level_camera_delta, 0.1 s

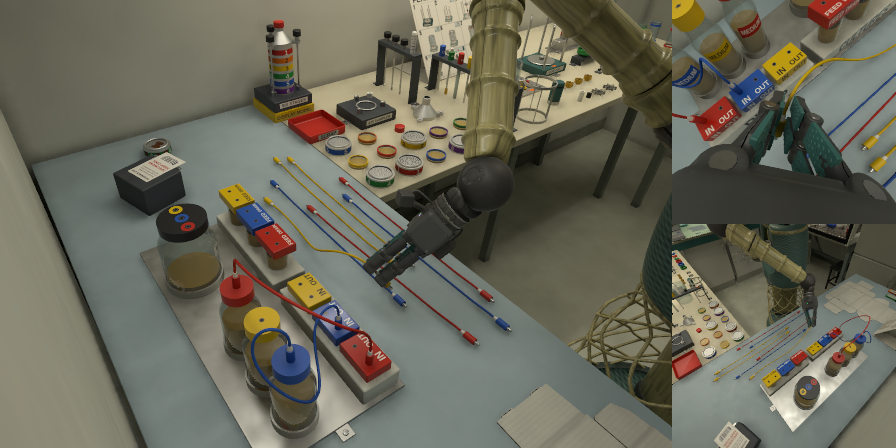R 85 616 642, -67 74 -7, 29 35 89, 11. Camera 737, 1 63 78, 100 -1 0

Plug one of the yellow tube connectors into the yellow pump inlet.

R482480507505485526489
